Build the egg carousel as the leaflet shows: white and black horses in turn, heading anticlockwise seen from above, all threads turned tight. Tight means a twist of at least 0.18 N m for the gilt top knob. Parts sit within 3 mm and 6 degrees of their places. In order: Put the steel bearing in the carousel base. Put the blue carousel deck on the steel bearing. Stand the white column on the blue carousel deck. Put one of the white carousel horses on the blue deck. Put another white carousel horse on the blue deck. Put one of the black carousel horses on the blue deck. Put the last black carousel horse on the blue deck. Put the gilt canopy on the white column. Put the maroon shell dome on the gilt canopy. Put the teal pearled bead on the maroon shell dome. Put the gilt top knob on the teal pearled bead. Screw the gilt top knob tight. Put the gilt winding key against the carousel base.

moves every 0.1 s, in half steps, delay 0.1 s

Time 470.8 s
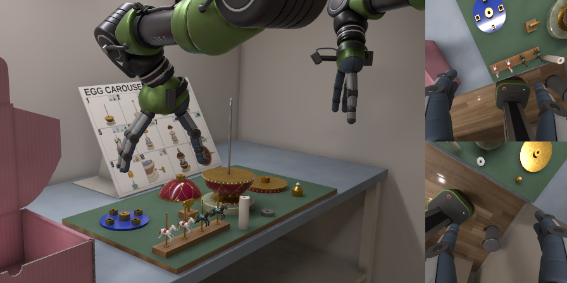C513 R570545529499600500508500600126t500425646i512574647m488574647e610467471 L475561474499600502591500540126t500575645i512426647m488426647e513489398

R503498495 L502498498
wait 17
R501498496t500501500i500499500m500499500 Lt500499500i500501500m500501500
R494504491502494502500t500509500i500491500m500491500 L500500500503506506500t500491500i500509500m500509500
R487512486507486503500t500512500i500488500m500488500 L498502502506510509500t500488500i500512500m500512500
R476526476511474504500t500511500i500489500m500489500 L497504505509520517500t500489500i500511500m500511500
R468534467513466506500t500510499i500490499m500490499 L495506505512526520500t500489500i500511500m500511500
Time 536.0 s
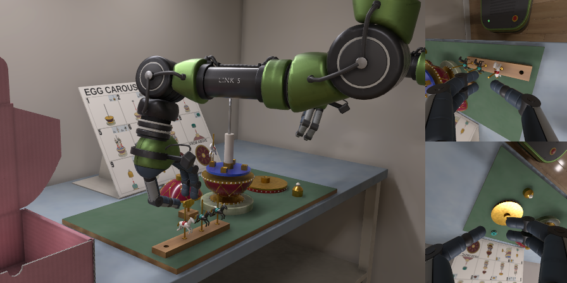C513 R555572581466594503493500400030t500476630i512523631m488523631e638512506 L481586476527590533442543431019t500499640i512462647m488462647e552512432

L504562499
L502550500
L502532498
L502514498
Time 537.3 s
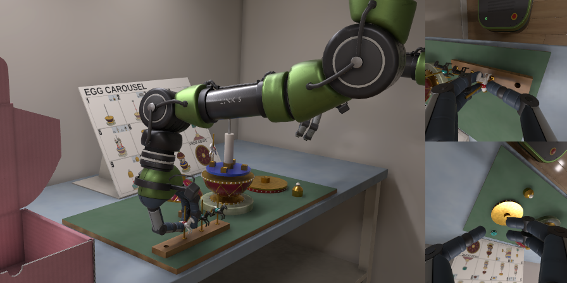C513 R555572581466594502493500400030t500476630i512523631m488523631e638512506 L482596475527591532442542430006t500493636i512469647m488469647e550512433

Lt500492496i500510499m500510499
Lt500491495i500511498m500512498
Lt500491493i500510497
Lt500491492i500509497
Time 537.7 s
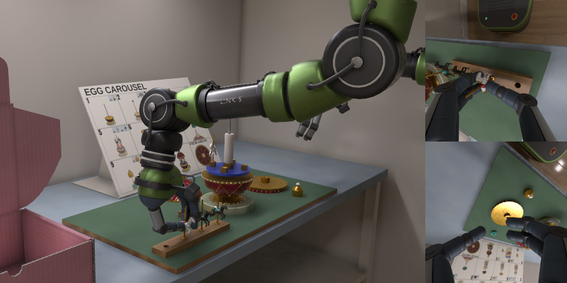C513 R555572581466594502493500400030t500476630i512523631m488523631e638512506 L482596476527591532442542430004t500491636i512470648m488470648e550512433

hold
hold
L502482498
L504462499500496502500
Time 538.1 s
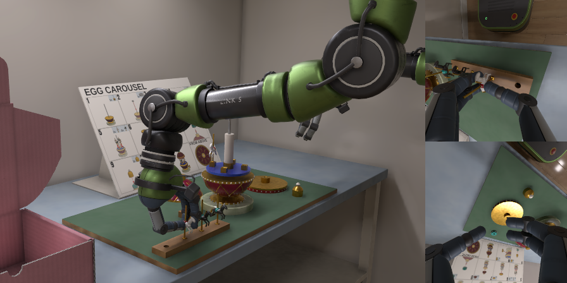C513 R555572581466594502493500400030t500476630i512523631m488523631e638512506 L482596476527591532442542430002t500489634i512469647m488470648e551512433

L516442499502482502500
L533428503502464502500
L552420505504446499500
L563418512504434499500
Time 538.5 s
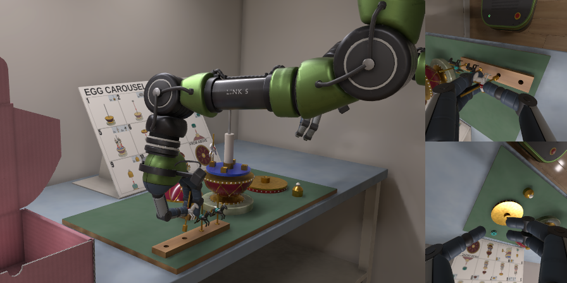C513 R555572581466594502493500400030t500476630i512523631m488523631e638512506 L485587476522591536451542424001t500488632i512469647m488470648e558513429

L567424523504426499500
L567434537506424499500
L564446552506424501500
L562458565506424501500
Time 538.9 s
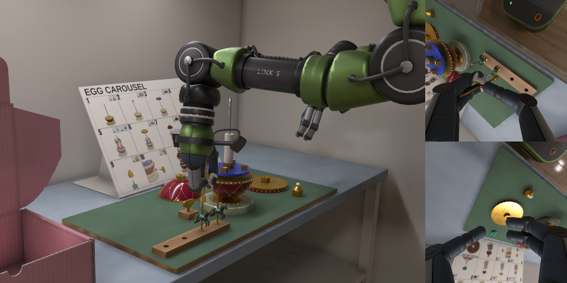C513 R555572581466594502493500400030t500476630i512523631m488523631e638512506 L495574481503590544487545411001t500488632i512469647m488470648e568512423

L559466575506424499500
L557472584506422499500
L556476592506422499500
L557480596506422501500
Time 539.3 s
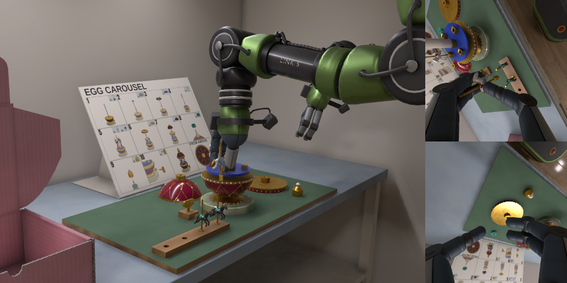C513 R555572581466594502493500400030t500476630i512523631m488523631e638512507 L504568494482588544527547416001t500488632i512469647m488470648e567512420

L555480598506424501500
L557482600506424499500
L556480600506424499500
L556484600506424499500
